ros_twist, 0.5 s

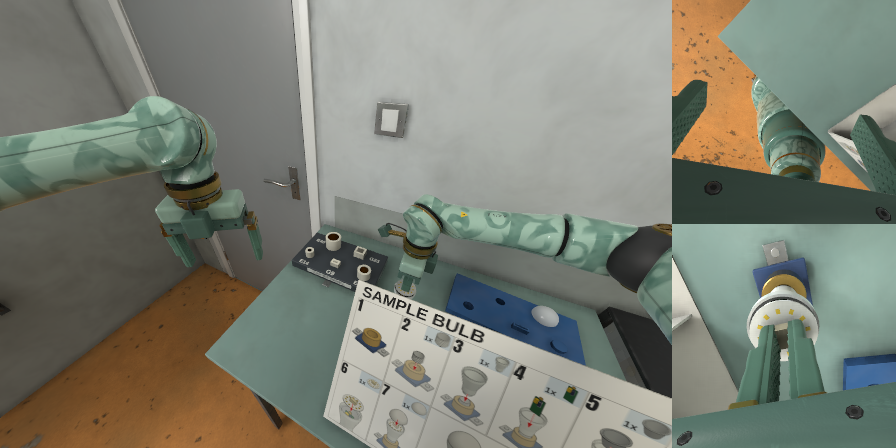R 468 -242 122, 0 0 -100, 82 -58 0, 8. L 452 148 297, 0 0 -100, 0 -100 0, 110. Base. Camera 135 -12 589, 79 -11 -60, -14 -99 0

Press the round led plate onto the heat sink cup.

right_twist: {linear: {x: 0.000, y: 0.002, z: -0.013}, angular: {x: 0.00, y: 0.00, z: 0.00}}
right_gripper: {position: 0.000}
left_twist: {linear: {x: 0.000, y: 0.000, z: 0.000}, angular: {x: 0.00, y: 0.00, z: 0.00}}
left_gripper: {position: 0.110}
cmd_vel: {linear: {x: 0.000, y: 0.000}, angular: {z: 0.000}}
